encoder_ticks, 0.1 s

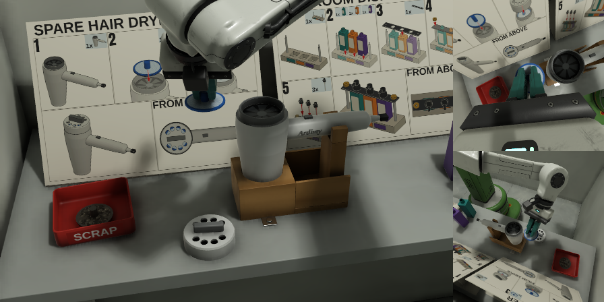R joints 103 97 -106 132 58 -97 -47, 589 -418 230, -11 -56 -82, -98 19 -1, 12. Torso joints 412. Camera 637 367 643, -8 -82 -56, -99 12 -4
3214,3148,838,3550,2708,948,1514,12,412

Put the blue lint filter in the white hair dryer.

3295,3163,835,3613,2713,933,1540,0,411
